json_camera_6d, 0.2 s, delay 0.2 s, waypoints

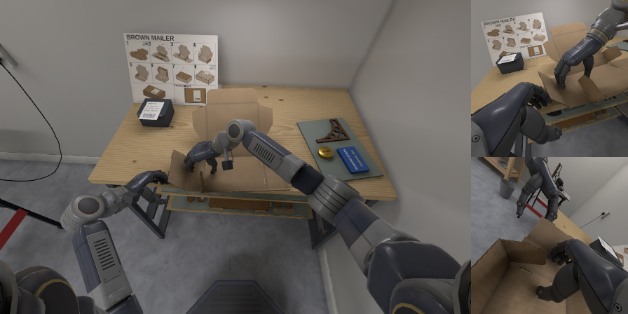R -122 47 727, -12 60 79, -99 -12 -6, 60, tips 15 9 124, 21 84 125, 4 84 125, -12 84 122, -27 87 109. L -228 111 655, 49 42 76, 1 87 -49, 53, tips 15 -13 125, 21 -81 125, 4 -81 126, -12 -82 122, -28 -84 109. Base. Head 0 52. Camera 1474, 0 -62 -79
{"right": {"position": [-0.122, 0.047, 0.727], "rotation": [-0.063, 0.787, -0.613, -0.991, -0.122, -0.056], "gripper": 0.060, "thumb": [0.015, 0.009, 0.124], "index": [0.021, 0.084, 0.125], "middle": [0.004, 0.084, 0.125], "ring": [-0.012, 0.084, 0.122], "little": [-0.027, 0.087, 0.109]}, "left": {"position": [-0.228, 0.111, 0.655], "rotation": [0.870, -0.252, -0.424, 0.012, 0.870, -0.493], "gripper": 0.053, "thumb": [0.015, -0.013, 0.125], "index": [0.021, -0.081, 0.125], "middle": [0.004, -0.081, 0.126], "ring": [-0.012, -0.082, 0.122], "little": [-0.028, -0.084, 0.109]}, "base": [0.000, 0.000, 0.000], "head": [0.000, 0.906]}

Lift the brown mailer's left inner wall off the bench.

{"right": {"position": [-0.122, 0.060, 0.742], "rotation": [-0.063, 0.786, -0.615, -0.998, -0.052, 0.036], "gripper": 0.059, "thumb": [0.015, 0.010, 0.125], "index": [0.021, 0.084, 0.125], "middle": [0.004, 0.085, 0.126], "ring": [-0.012, 0.085, 0.122], "little": [-0.027, 0.087, 0.109]}, "left": {"position": [-0.220, 0.110, 0.658], "rotation": [0.897, -0.213, -0.388, -0.004, 0.873, -0.488], "gripper": 0.052, "thumb": [0.016, -0.013, 0.125], "index": [0.021, -0.080, 0.125], "middle": [0.004, -0.081, 0.125], "ring": [-0.012, -0.082, 0.122], "little": [-0.028, -0.083, 0.109]}, "base": [0.000, 0.000, 0.000], "head": [-0.012, 0.899]}
